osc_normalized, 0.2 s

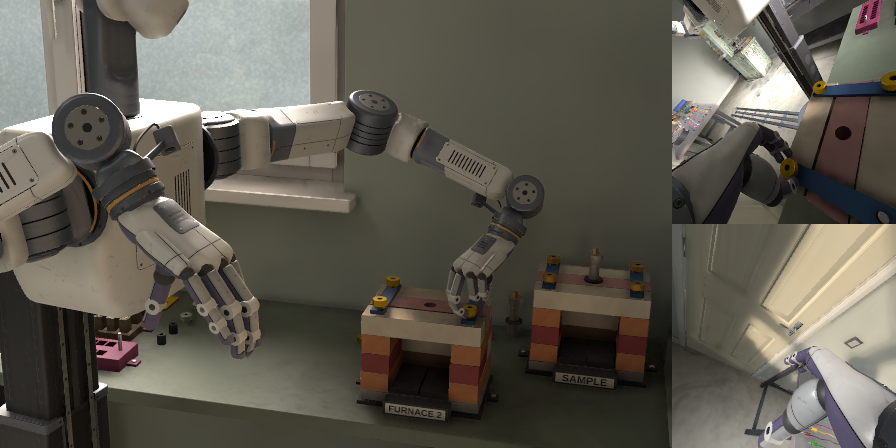R 421 -381 491, 0 0 -100, 100 0 0, 96, tips 15 -12 123, 21 106 124, 4 106 125, -13 107 122, -28 104 102. L 459 467 208, -1 0 -100, 53 85 0, 29, tips 16 -24 124, 25 -68 126, 6 -68 126, -10 -43 56, -22 -42 51. Base. Camera 929 -1181 896, -39 87 -30, 91 41 0

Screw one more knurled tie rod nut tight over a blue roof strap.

[0.000, 0.000, 0.000, 0.000, 0.000, 0.000, -1.00, 0.000, 0.000, 0.000, 0.000, 0.000, 0.000, 0.000, 0.000, 0.000, 0.000, 0.000, 0.000, 0.000, 0.000, 0.000, 0.000, 0.000, 0.000, -0.001, -0.003, 0.660, 0.41, 0.000, 0.000, 0.000, 0.001, -0.016, 0.000, 0.000, -0.008, 0.000, 0.001, 0.008, 0.014, 0.000, 0.000, 0.000, 0.000, 0.000, 0.000]
